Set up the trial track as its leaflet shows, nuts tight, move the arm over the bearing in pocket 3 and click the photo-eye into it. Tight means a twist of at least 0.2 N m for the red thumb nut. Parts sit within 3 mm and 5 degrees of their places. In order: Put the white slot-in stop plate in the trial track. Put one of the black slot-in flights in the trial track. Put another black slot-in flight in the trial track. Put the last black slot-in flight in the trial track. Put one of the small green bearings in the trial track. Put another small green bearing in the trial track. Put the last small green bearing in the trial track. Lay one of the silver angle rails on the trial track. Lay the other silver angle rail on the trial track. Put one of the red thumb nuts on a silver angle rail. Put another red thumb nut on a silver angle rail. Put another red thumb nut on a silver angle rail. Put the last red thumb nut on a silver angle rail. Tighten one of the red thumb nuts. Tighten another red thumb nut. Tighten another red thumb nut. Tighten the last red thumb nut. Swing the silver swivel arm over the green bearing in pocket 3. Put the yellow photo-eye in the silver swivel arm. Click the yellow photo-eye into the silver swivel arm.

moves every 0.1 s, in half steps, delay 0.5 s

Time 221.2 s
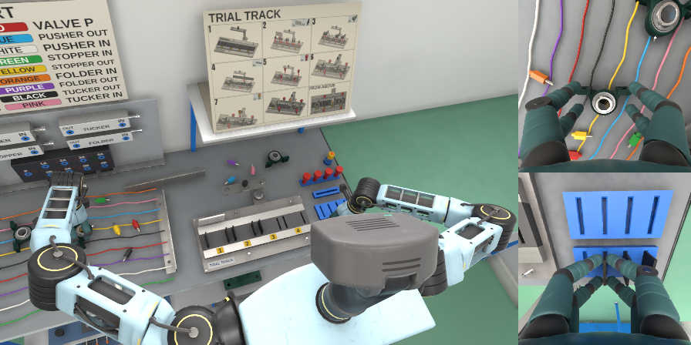C557 R612768370500600500595500531001t518492632i519509632m481509631r481491631e673682334 L405764350484598487436500577063t519540631i519460631m481460631r481540631e437676292

R402474497
R383484497
R375490497502500499500
R372492496
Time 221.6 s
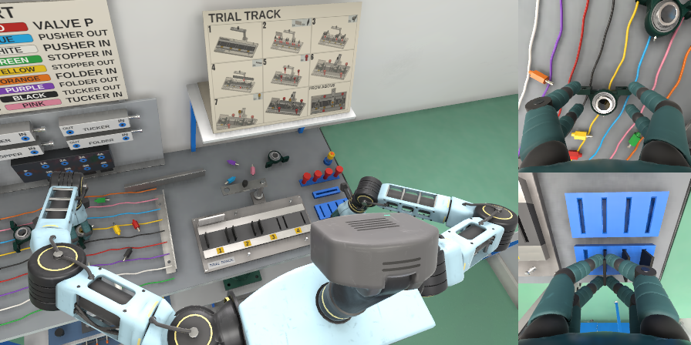C557 R612765370500600500595500531000t518493631i519507631m481507631r481493631e673681334 L405764350484598487436500577063t519540631i519460631m481460631r481540631e437676292

R372492496e401568564
R372492494
R376492495
R391498496
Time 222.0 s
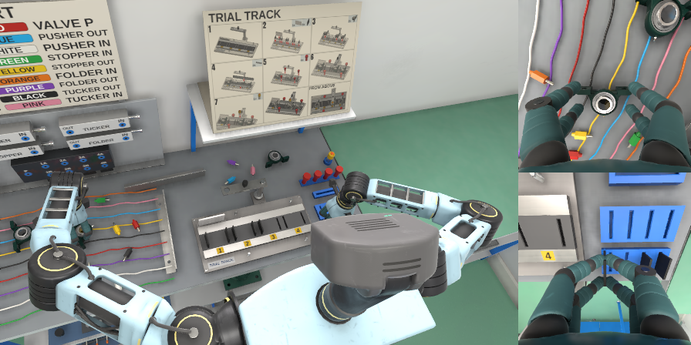C557 R594760370500600499595500531000t518494630i519507631m481507630r481494630e664692343 L405764350484598487436500577063t519540631i519460631m481460631r481540631e437676292

R417510496
R446516497
R473514496
hold
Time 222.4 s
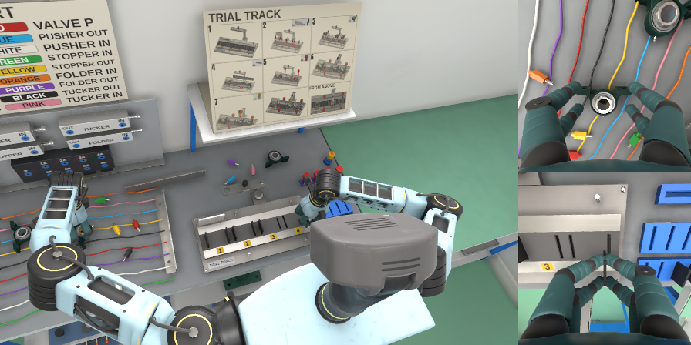C557 R576760369501600500595500531000t518494630i519507631m481507630r481494630e648702352 L405764350484598487436500577063t519540631i519460631m481460631r481540631e437676292

hold
hold
hold
hold
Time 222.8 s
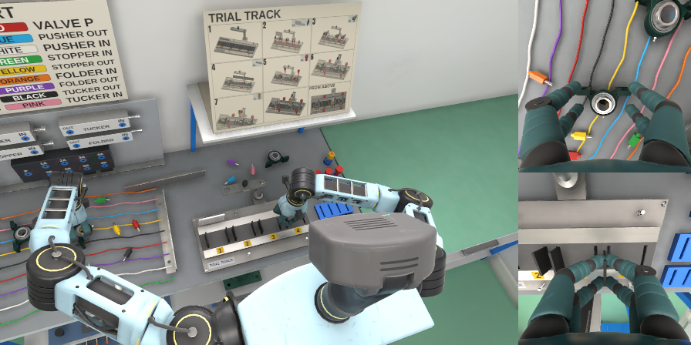C557 R562761369501600500595499531000t518494630i519507631m481507630r481494630e637707356 L405764350484598487436500577063t519540631i519460631m481460631r481540631e437676292

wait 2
R504498499
hold
Rt500525484i500461469
R502500499
